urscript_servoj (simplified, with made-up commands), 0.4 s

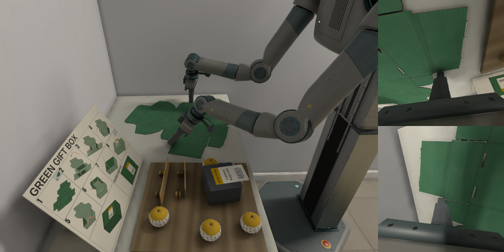R joints 24 -3 16 77 -21 -94 -1, 614 -362 15, 3 -21 -98, 27 94 -20, 0. L joints 30 9 -49 74 8 -58 31, 714 32 19, 58 -14 -80, 28 96 3, 0. Torso joints 927. Base. Camera 634 897 689, 0 -83 -56, -100 1 -1
right: servoj([0.4227, -0.0526, 0.2738, 1.3454, -0.3586, -1.6490, -0.0119])
right: rq_move(255)
left: servoj([0.5234, 0.1589, -0.8526, 1.2937, 0.1385, -1.0038, 0.5483])
left: rq_move(255)
set_torso([0.927])
set_base([0.000, 0.000, 0.0000])

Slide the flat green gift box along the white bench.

right: servoj([0.3675, -0.0898, 0.2723, 1.4311, -0.3702, -1.6900, -0.0146])
left: servoj([0.4756, 0.2113, -0.8492, 1.3839, 0.1479, -1.0297, 0.5469])
